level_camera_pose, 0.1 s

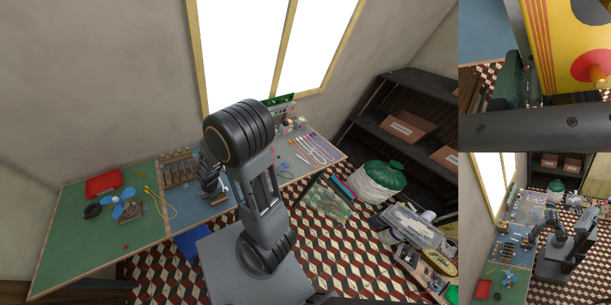R -82 668 321, 0 100 0, 91 0 41, 21. Base. Camera 763, 0 75 67, 100 0 0
R480667330500600500591500541021 B500500500

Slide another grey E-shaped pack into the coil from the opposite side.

R480666330500600500591500541021
